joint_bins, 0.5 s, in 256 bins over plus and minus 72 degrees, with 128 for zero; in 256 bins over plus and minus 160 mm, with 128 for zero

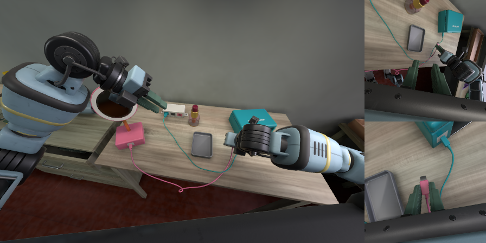R joints 76 55 -68 131 -142 95 91, 455 -259 73, 46 -15 -88, -37 -93 -3, 16. L joints 91 28 -43 111 -93 89 61, 473 38 295, 10 -65 -76, -25 -75 61, 26. Torso joints 427. Base. Head -5 47. Camera 182 -7 536, 68 -6 -73, -9 -100 0

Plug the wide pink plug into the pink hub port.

145 94 128 110 136 139 126 0 138 134 134 126 140 139 129 60 128 128 128 128 128 128
